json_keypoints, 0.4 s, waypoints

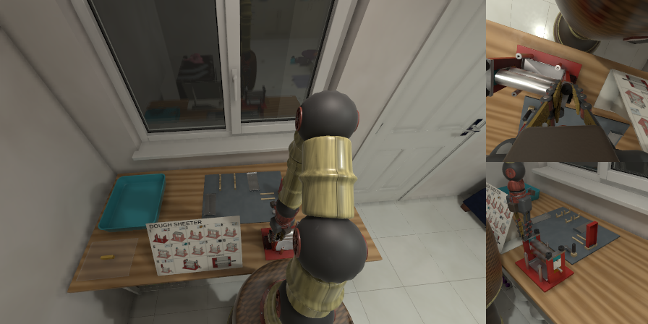R 293 -154 181, 0 1 -100, 4 100 1, 23. Base. Camera 47 153 1097, 60 -31 -74, -46 -89 0
{"arm": {"points": [293.3, -155.2, 301.0, 292.5, -175.6, 180.8, 294.4, -133.1, 181.1]}, "base": [0.0, 0.0, 0.000]}

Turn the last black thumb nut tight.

{"arm": {"points": [293.0, -155.8, 301.1, 290.6, -164.3, 181.0, 293.9, -144.6, 181.2]}, "base": [-0.2, 0.0, 0.000]}
